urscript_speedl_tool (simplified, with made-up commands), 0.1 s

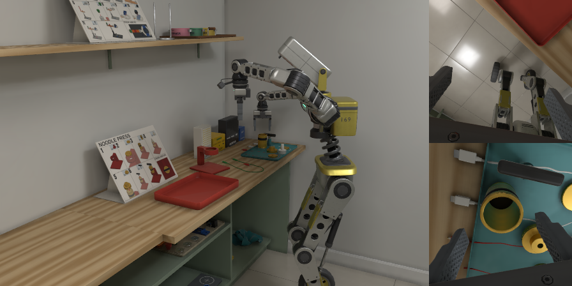R 296 630 2797, 1 100 0, 100 -1 -6, 80. L 106 371 1934, 0 100 0, 4 0 100, 110. Base. Camera 757, 0 25 97, 100 1 0

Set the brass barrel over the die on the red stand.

right: speedl(in_tool([0.010, 0.005, 0.008, 0.00, 0.00, 0.00]), a=5)
right: rq_move(69)
left: speedl(in_tool([0.000, 0.000, 0.000, 0.00, 0.00, 0.00]), a=5)
left: rq_move(0)
set_base([0.000, 0.000, 0.00])
